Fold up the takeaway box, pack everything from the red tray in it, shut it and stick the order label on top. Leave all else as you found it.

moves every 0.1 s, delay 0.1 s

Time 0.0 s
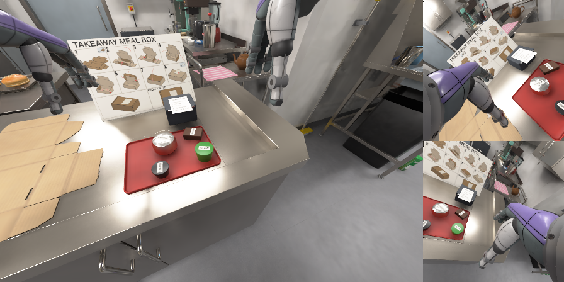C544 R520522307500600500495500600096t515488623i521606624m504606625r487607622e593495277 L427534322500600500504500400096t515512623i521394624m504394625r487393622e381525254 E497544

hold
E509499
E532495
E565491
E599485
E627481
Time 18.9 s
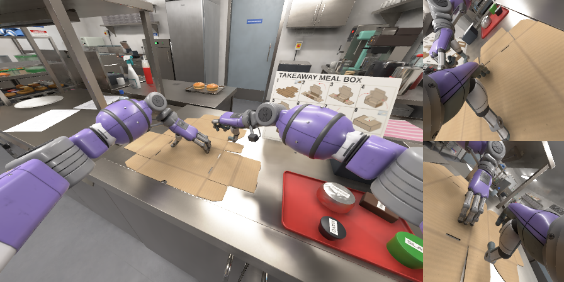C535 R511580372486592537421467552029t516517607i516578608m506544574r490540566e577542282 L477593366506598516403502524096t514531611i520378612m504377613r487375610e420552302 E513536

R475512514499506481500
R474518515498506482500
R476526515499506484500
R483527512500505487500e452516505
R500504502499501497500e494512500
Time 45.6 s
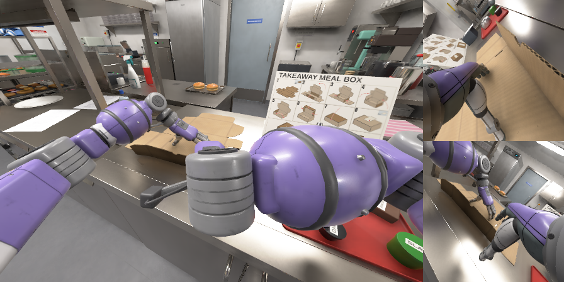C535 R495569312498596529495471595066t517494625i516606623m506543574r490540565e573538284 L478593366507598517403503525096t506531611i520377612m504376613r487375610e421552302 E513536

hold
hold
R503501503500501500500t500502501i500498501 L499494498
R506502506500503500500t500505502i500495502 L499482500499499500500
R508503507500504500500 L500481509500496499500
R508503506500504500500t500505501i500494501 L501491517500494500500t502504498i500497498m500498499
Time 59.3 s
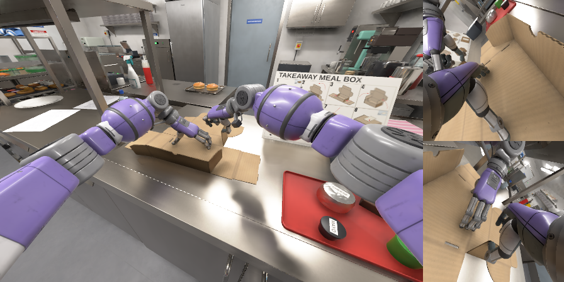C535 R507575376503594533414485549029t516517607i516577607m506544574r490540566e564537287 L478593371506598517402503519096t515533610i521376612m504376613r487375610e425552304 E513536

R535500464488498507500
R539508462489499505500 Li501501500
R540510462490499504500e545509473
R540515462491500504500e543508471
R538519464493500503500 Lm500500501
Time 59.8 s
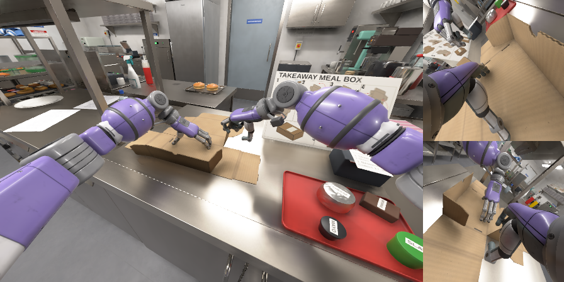C535 R524574356490598515415483549029t516517607i516577607m506544574r490540566e587540277 L478593371506598517402502519096t515532611i521376612m504376613r487375610e425552304 E513536

R535527466495500502500
R532531470
R520522482 Li500500501
R508509493499499500500
R501501500
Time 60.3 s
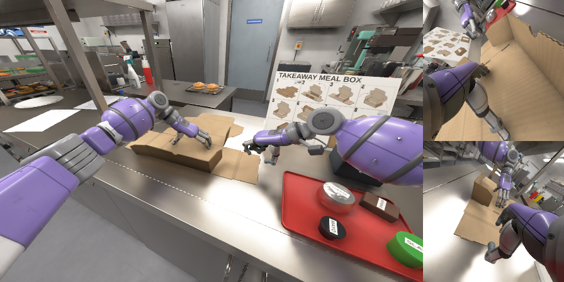C535 R540585340487599509415484551029t516517607i516577607m506544574r490540566e602547262 L478593371506598517402502519096t515532611i522376612m504376613r487375610e425552304 E513536

hold
R500504502 Li499501500
R497516502
R494528503
R492524504
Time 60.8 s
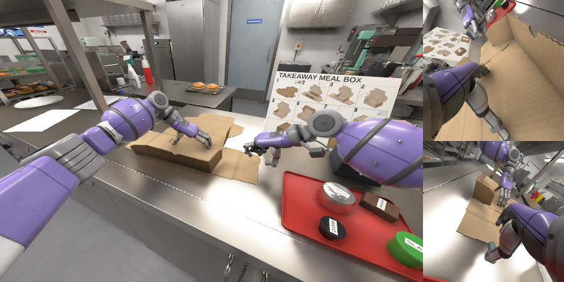C535 R540588340487599508415484550029t516517607i516577607m506544574r490540566e602548262 L478593371506598517402502519096t515532611i521376612m504375614r487375610e425552304 E513536

R490513504
R491503504
R493502504e497497505
R496502503 Li500501501
Lt502498502
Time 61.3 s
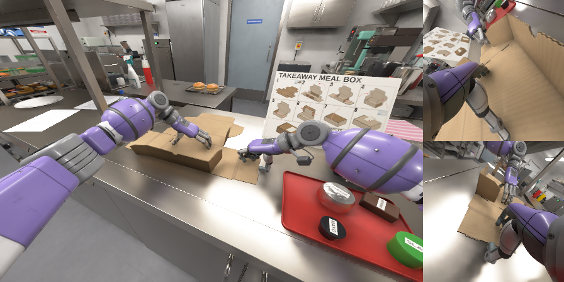C535 R536594341487599508415485550030t516516607i516577607m506544574r490540566e600551264 L478593371506598517402502519096t515532611i521376612m504376614r487375610e425552304 E513536

R497500502 L499511500
R497498502500500501500 Li501501500m501500500
R498494502503500505500
R499492502505500509500t500502499
R499490501507500513500t500503499
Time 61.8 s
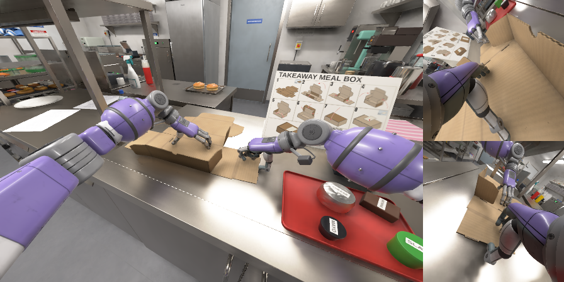C535 R536592341485598509415482550031t516515607i516577607m506544574r490540566e600550263 L478593371505598517402502519096t514532611i521376612m504376613r487375610e424552304 E513536

R499489501509500515500t499503499
R499489501509500515500 Lt502497501m501500501
R498492501507500512500t499504498 Li500501501
R498493502506500510500
R498493502506500510500
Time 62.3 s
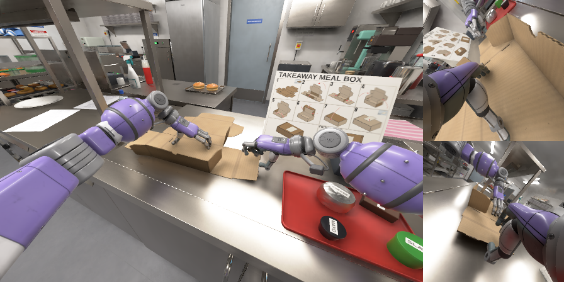C535 R535587342464591522422458546030t516516607i516577607m506544574r490540566e604557256 L478593371506598517402503519096t514533610i521376612m504375613r487375610e424552304 E513536

R499492501506500511500t500499500 Lt503497502
R499490501506500512500t500498501 Lt503498502
R496488502504500508500
R494489503e499497502 Lt502499502
R492488504e499492506 Lm501501501
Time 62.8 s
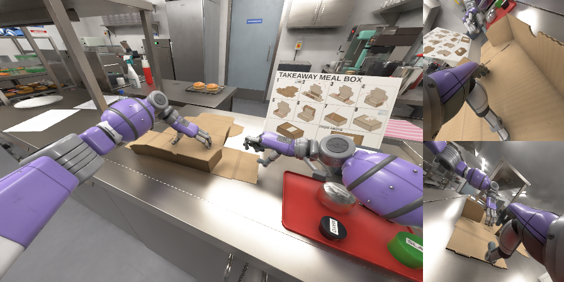C535 R534581342449580531431440541028t516517607i516577607m506544574r490540566e604564252 L478593371506598517402503519096t514533610i521376612m504375613r487375610e424552304 E513536

R491489505e498493507 Lt503499501
R488490505e497494508
R487489506e496494509
R485491507e495494510
R484492507e494495510
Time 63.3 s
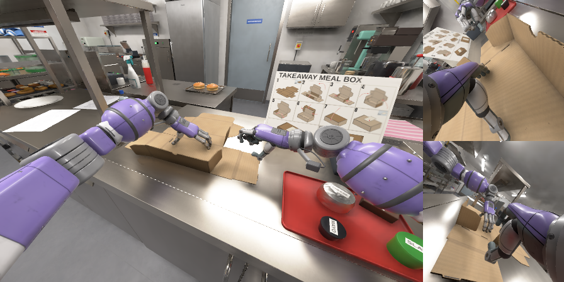C535 R528575344449580531431440541029t515517607i516577607m506544574r490540566e602561256 L478593371506598517402503519096t515533610i521376612m504375613r487375610e425552304 E513536

R489495505e496497507 Lm502501501
Re499499502
hold
hold
R507507499497500494500
R515514496493500488500 Lm501502501
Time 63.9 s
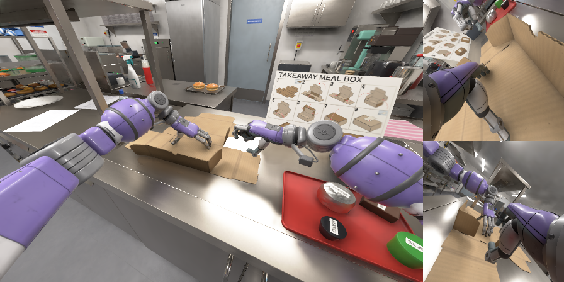C535 R524573346449580531431440541029t516517607i516577607m506544574r490540566e601559259 L478593371506598517402503519096t515533610i521377612m504375613r487375610e425552304 E513536

R520517495491500485500
R520518495491500485500
R519517495491500484500 Li501500500
R518519496491500484500e501482505
R512528498491500485500
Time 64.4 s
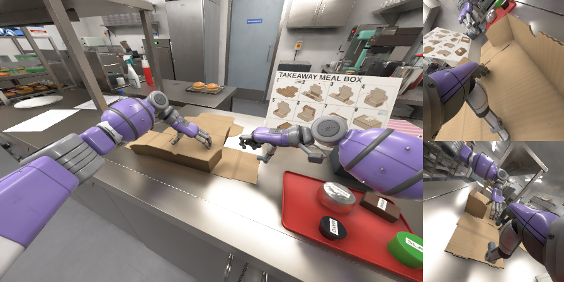C535 R534581342470593519420464548029t516517607i516577607m506544574r490540566e603551259 L478593371506598517402503519096t515534610i521377612m504375613r487375610e425552304 E513536

R505535500492500487500
R496527502495500492500
R493513504 Lt502498501
R494504503
Li500500501
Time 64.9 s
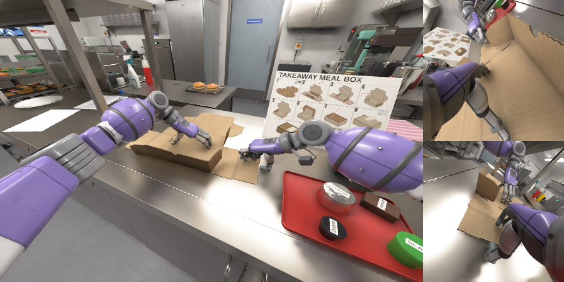C535 R537593341486599508415484550029t516517607i516577607m506544574r490540566e600550263 L478593371506598517402503519096t515534610i521376612m504375613r487375610e425552304 E513536

R499499501501500502500t501499500
R499496501503500505500
R499493501505500508500
R499490501506500510500
R497488502507500513500 Li500500499
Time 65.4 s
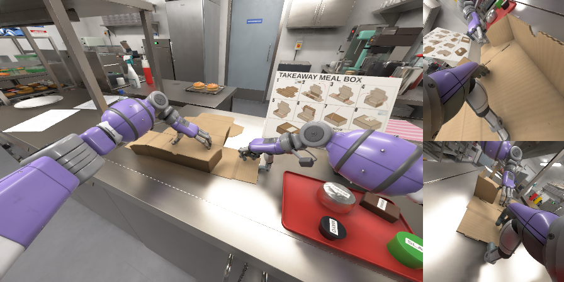C535 R536592342481597512416478550030t516516607i516577607m506544574r490540566e601551262 L478593371506598517402503519096t514534609i521376613m504376613r487375610e425552304 E513536

R496487502508500514500 Lt502499501
R494486502508499515500t500502499
R492485503508499515500t500503499e501514492 Lm501501502
R489487505506500512500
R489488505
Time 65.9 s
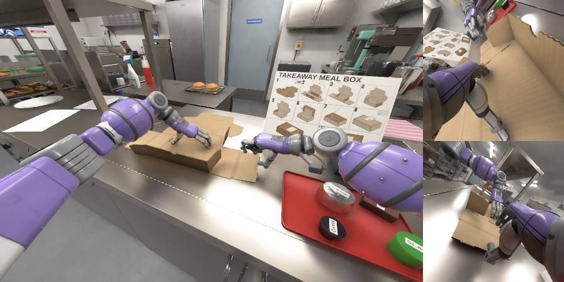C535 R533584342459588524424452544030t516516607i516577607m506544574r490540566e603558256 L478593371507598517402504519096t514535608i521376612m504376613r487375610e425552304 E513536

R482487508499500498500 Li500501501
R475484511495500492500t500499500
R471478512494500489500
R473475511494500489500 Li501501501
R474475511495501491500
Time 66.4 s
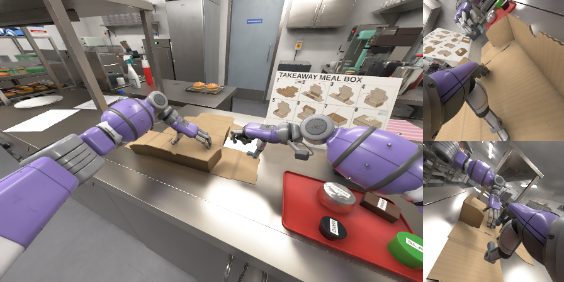C535 R523576346462590522423456545029t516517607i516577607m506544574r490540566e599551264 L478593371507598517402504519096t514535608i521376612m504376614r487375610e425552304 E513536

R474478511497501494500e480473522
R472480511498500497500
R473483511
R482491508500500500500 Lm501501501
Lt503498502
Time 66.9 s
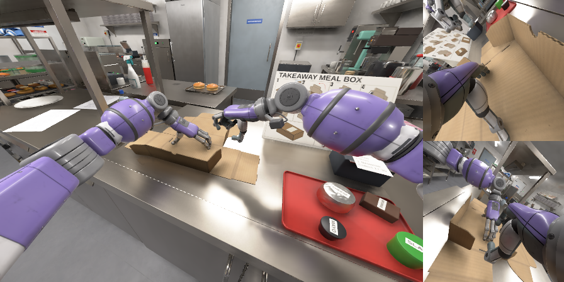C535 R511566351471594517419466548029t516516607i516577607m506544574r490540566e588540276 L478593371507598517402504519096t514535608i521376612m504376614r487375610e425552304 E513536

R500500501 Li500501500
hold
hold
Rt500498504i500503506m500500505r500499501
Rt503491512i500512514m499501520r500498513
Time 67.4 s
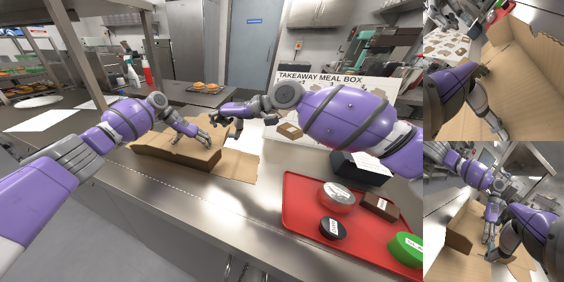C535 R508564352471594518419466548029t516516607i516578608m506543574r490540566e587539276 L478593371507598517402503519096t514534609i521376612m504375613r487375610e425552304 E513536

Rt500482516i502522516m498522542r498508537
Rt497476511i504522509m498555544r497545552 Li500501501
Rt499482504i505513502m499553527r496561540 Lt503498501
Rt499490500m500537508r498550515 Lm501502501
Ri502501500m500517500r501527500
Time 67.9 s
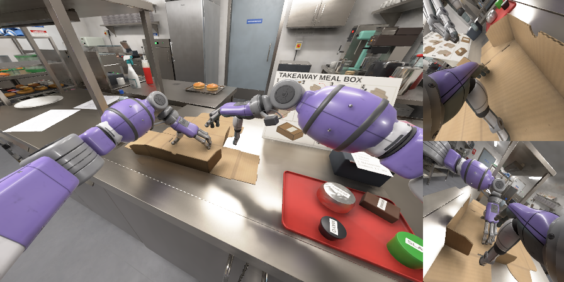C535 R508564352471594518419466548095t516490623i520605624m504595626r486589624e587539276 L478593371507598517402503519096t514535608i521376612m504375613r487375610e425552304 E513536

Rt499499500r501512498
hold
R501501503500500499500t500502501i500498501m500498500r500499499 Lt503498502
R504500513503501494500t500505501i500495501m500495499r500496500
R508500523506501488500t500505501r500495500
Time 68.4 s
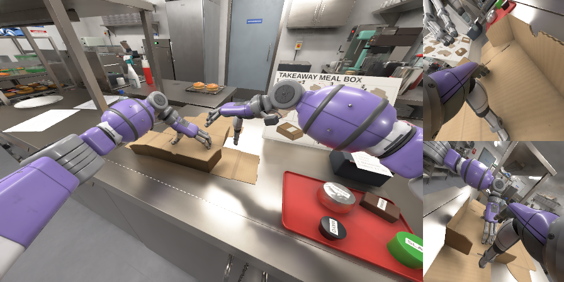C535 R509564352472594518419467548096t515489623i521604625m504605626r487604622e587539276 L478593371507598517402504519096t514535608i521376612m504376613r487375610e425552304 E513536

R509500528507502485500t500507501i500494500m500496500r500495500
R510501530507502484500i500495500m500494500r500495500 Li501502501m501501502
R510503531507502485500i500495500r500495500e480486509
R510506533508502486500i500495500m500495500r500495500e478488510
R510512537508503487500i500495500m500495500r500495500
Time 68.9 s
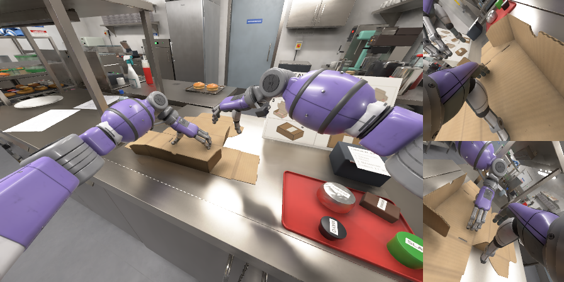C535 R514564366495596529414481547085t515496625i521596625m504596625r487597622e578533282 L478593371507598517402504519096t514535608i521376612m504376613r487375610e425552304 E513536

R508517538506502488500i500495500m500495500r500495500 Li500501501
R504519527503500493500t499500499i500495500m500495500r500495500
R501520513499498497500t500503499i500495500m500495500r500495500
R500520505497497500500i500495500m500495500r500495500
R498520503497497501500t500504500i500495500m500495500r500495500 Lt503499501
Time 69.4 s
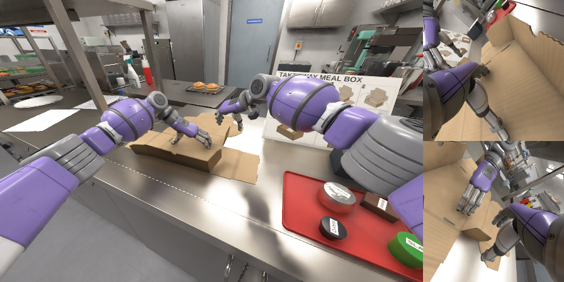C535 R518573380510593535412492547073t515499624i521587625m504588625r487588622e565533287 L478593371507598517402504519096t514535608i521376612m504376614r487375610e425552304 E513536

R498521504497497501500t500506500i500495500m500495500r500495500
R499519504496496501500t500506500i500495500m500495500r500495500
R499519504496496501500t500505500i500495500m500495500r500495500
R498518503497497501500t500505500i500495500m500495500r500495500 Li500501500
R499513502498498500500t500506500i500495500m500495500r500495500 Lm501500501
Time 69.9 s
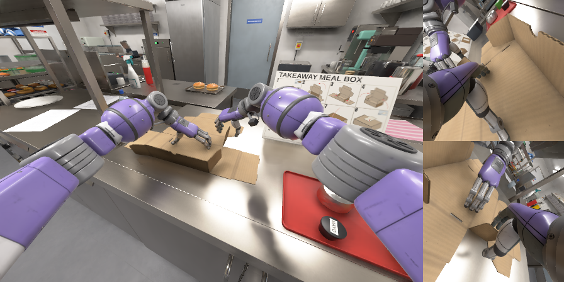C535 R517581381506595530409493542059t515506624i521580625m504581625r487581622e555538288 L478593371507598517402504519096t514535608i521376613m504376614r487375610e425552304 E513536

Rt500505500i500495500m500495500r500495500
Rt500505500i500495500m500495500r500495500 Lt503498501
Rt500505500i500495500m500495500r500495500
Rt500505500i500495500m500495500r500495500 Lm501500500
Rt500505500i500495500m500495500r500495500
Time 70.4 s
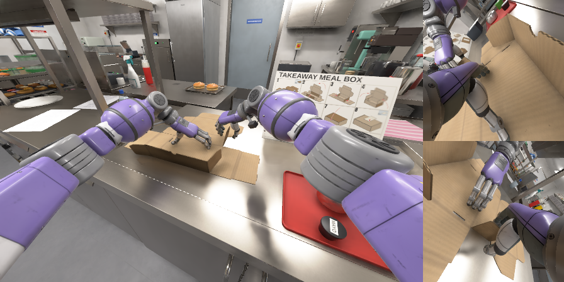C535 R517584381505596528409493540043t515514624i521572625m504573625r487573622e551539289 L478593371507598517402504519096t514535608i521376612m504376614r487375610e425552304 E513536

Rt500505500i500495500m500495500r500495500 Lt503499501
Rt500505500i500495500m500495500r500495500
Rt500505500i500495500m500495500r500495500
Rt500505500i500495500m500495500r500495500 Lt503500501
Rt500505500i500495500m500495500r500495500
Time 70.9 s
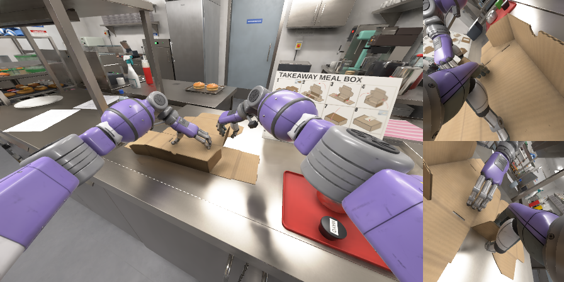C535 R517584381505596528409493540026t515522624i521563625m504564625r487564622e551539289 L478593371507598517402504519096t514535607i521376612m504376613r487375610e425552304 E513536

Rt500505500i500495500m500495500r500495500 Lm501500501
Rt499505500i500495500m500495500r500495500 Li501501501
Rt499505500i500495500m500495500r500495500 Lt503500500
Rt500505500i500494500m500495500r500495500 Lm501500502
Rt500505500i500494500m500495500r500494500
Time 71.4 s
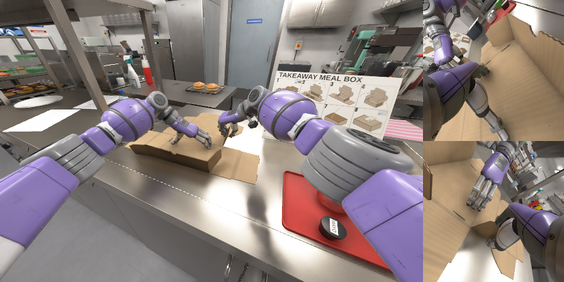C535 R517584381505596528409493540011t515530624i521555626m504556625r487556622e551539289 L478593371507598517402504519096t514535607i521376612m504376613r487375610e425552304 E513536

Rt500505500m500495500
Rt500505500
Rt500506500
Rt500506498i500494498m500499499r500496500
Rt501513495i499490496m500496498
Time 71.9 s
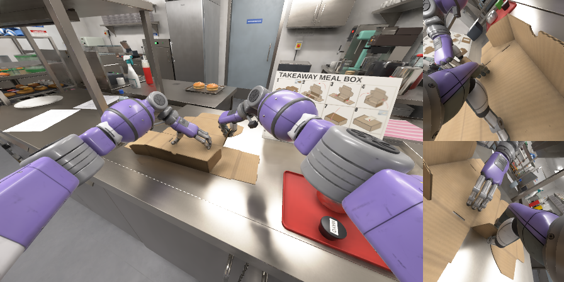C535 R517584381505596528409493540001t515535625i521551626m504551626r487551622e551539289 L478593371508598517402504519096t514536607i521376612m504375614r487375610e425552304 E513536

Rt502520492i498486494m500494497
Rt502520492i498486494m500494497 Lt502499501m500501501
Rt503520492i499486494m500493497
Ri501485494
L498505500m501502501
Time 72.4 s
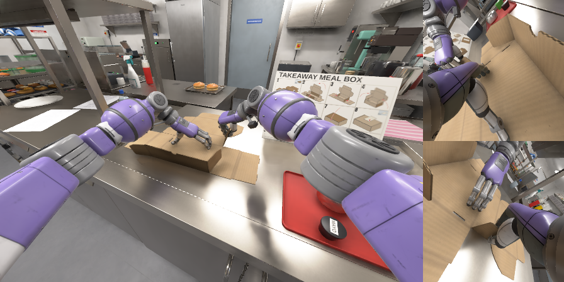C535 R517585381505596528409493540000t514537624i517550625m503550625r487547622e551539289 L478593371507598517402504519096t514535607i521376612m504375614r487375610e425552304 E513536

Rt503520492 L498495500
R504500499500501500500 L500487497e495491500
R511500491 L508488491500501500500m500501500
R518500483500502500500 L516495486500502500500t500497503i499499500m499499499
R522500479500502500500e552502487 L520500483500503500500t499496504
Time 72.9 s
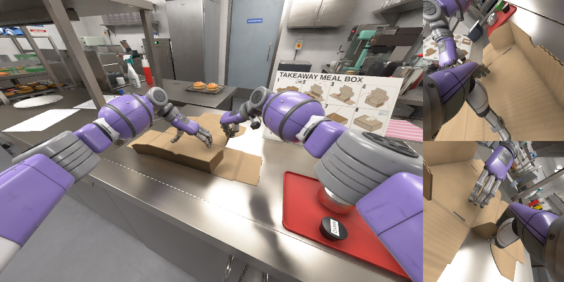C535 R520585379506596528409493541000t514536624i518549625m503550625r487547622e557540288 L480590368506598516402503520096t516535608i522377613m505377614r487375610e423550304 E513536

R521501479500502501500 L520500483500503500500
R520500479500502501500 L519500483500502500500
R517501483499502500500 L516501486500502500500
R510500490 L510500492
Rt501521492m501496497
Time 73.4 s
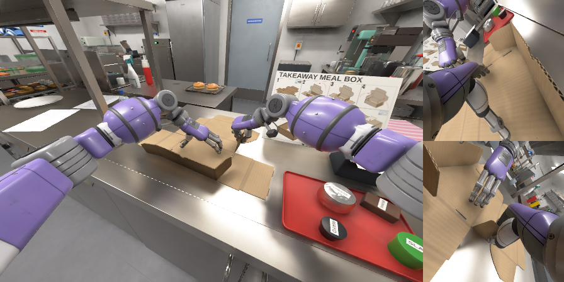C535 R529585369507596528411493545000t515536624i518549625m503549625r487547622e579541281 L489590360507598516403503524096t515531612i521376613m504376613r487375610e422552303 E513536

L500500500
hold
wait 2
R500500500 L500500500
R500500499500500501500 L500502500
L500511500
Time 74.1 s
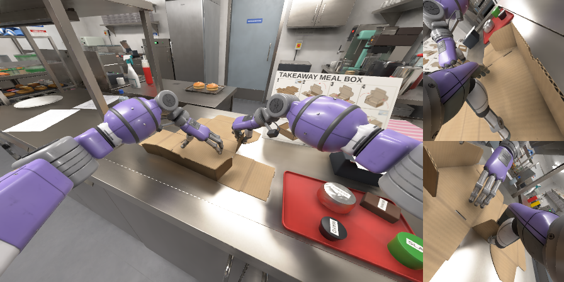C535 R530585369507596528411493545000t514537624i518549625m504549625r487547622e580540280 L489590360507598516403503524096t515531612i521376613m504376613r487375610e422552302 E513536

L500520500
L500517500
hold
L499510500
Lt501498502i501501500
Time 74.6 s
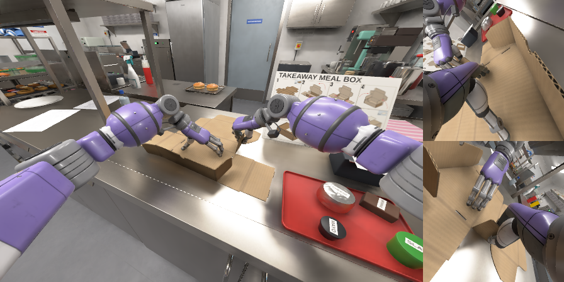C535 R530584369506596528411492545000t514537624i518549625m504549624r487547622e580541280 L490593360506598517403502524096t514532611i521376612m503375613r487375610e422554303 E513536

Lt501497502m501500501
hold
R499497499499503499500t500518493i502487495m501497498 L499511500t502497502i501501500
R497489494499508497500t500516495i502489496m501497499 L499514500t502496502
R494484489499509497500t499514495i499491497 L499515500t502496503m501501501
R492484485500505498500i496495498m500498499 Li500501501
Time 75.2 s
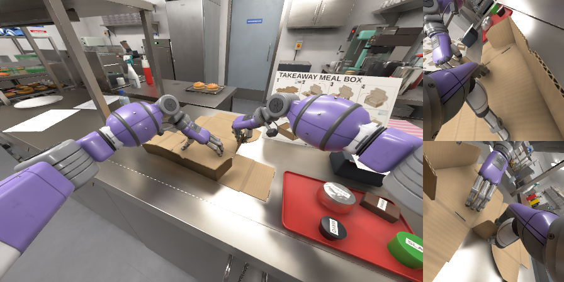C535 R529583368509596527413494549000t514536624i525549625m504550624r487547622e581539280 L490593360507598517403502524096t514533610i521376612m504375613r487375610e422554302 E513536

R493487488t500514495
R496491493t502513496i499493498m500496498 Lt502494504
R498495498500500500500t503512496
Li499502501
R499497501t503511496
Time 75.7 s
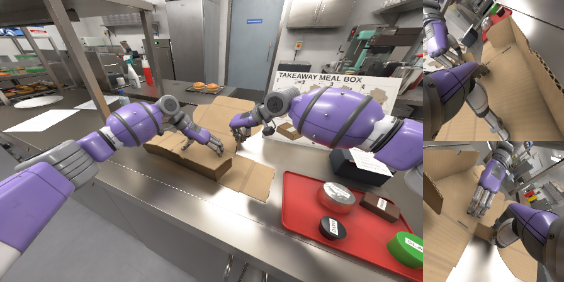C535 R527579363512596527415496553000t512537624i522550626m504551626r487547622e584535278 L490593360507598517403502524096t515533610i522376612m505375613r487375610e422554302 E513536

Lm499502502
R498497498504500497500t504519493i498488495m501493496
R495496493510500494500t506530486i497481491m501490494 Lm499503502
R492496489515500491500t506532484i497479490m501488493 Li499502502
R491497487517500491500t507532484e511491493
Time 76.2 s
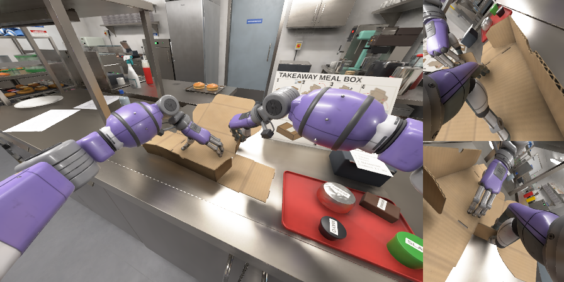C535 R527578362515594530415496553000t513537624i521550625m504551626r487547622e586534277 L490593360507598517403502524096t514533610i521376612m504375613r487375610e422554302 E513536

R491499486517500491500
R491501485516500490500m500488493
R490504484517500490500 Li500503501m499503502
R490507484517500490500 Lm499503503
R489511483517500490500 Lm499504503
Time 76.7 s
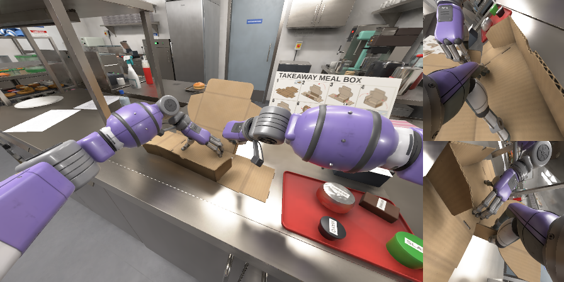C535 R523578356531575558415495552000t513538624i522549625m505551625r487547622e590535275 L490594360507598517403502525096t514533610i521376612m504375613r487375610e422555303 E513536

R488515482516500490500
R490515484512500493500e496518501 Lt503494504
Rt508532483
R498509496499500500500
hold
